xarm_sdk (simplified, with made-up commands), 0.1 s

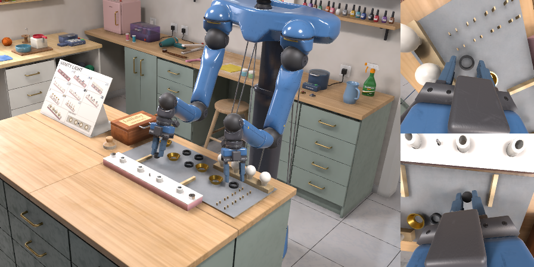R 612 -78 65, 35 9 -93, 26 -97 1, 24. L 518 262 43, 21 27 -94, 79 -62 0, 52. Base. Camera 1858 1199 999, -69 -58 -43, -66 75 4
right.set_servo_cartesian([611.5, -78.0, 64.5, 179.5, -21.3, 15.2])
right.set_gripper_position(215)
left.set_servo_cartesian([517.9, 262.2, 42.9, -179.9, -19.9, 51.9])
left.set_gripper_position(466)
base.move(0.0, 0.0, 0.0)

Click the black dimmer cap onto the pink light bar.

right.set_servo_cartesian([653.5, -49.8, 70.6, 179.6, -21.7, 15.1])
right.set_gripper_position(3)
left.set_servo_cartesian([517.6, 262.2, 43.0, -179.9, -19.9, 51.9])
base.move(-0.1, 0.1, 0.0)
